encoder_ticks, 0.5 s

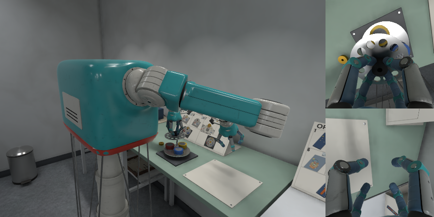R joints 48 65 -61 116 -130 71 -67, 479 -297 137, 43 -1 -90, 59 -75 29, 59, tips 0 -36 123, 37 0 123, 0 36 123, -36 0 123. L joints 61 15 -63 94 -120 97 11, 390 -8 128, 4 -4 -100, 32 -94 5, 21, tips 0 17 123, 17 0 122, 0 -17 123, -17 0 122. Torso joints 576. Base. Camera -322 -720 532, 64 73 -26, 75 -66 0
2599,2783,1356,3363,565,2861,1289,59,0,-36,123,37,0,123,0,36,123,-36,0,123,2747,2214,1332,3112,680,3150,2175,21,0,17,123,17,0,122,0,-17,123,-17,0,122,576,0,0,2048

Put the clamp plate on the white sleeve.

2599,2783,1356,3363,565,2861,1288,59,0,-36,123,37,0,124,0,36,123,-36,0,123,2771,2167,1329,3045,701,3161,2167,6,0,5,116,-2,0,112,0,2,112,2,0,112,577,0,0,2048
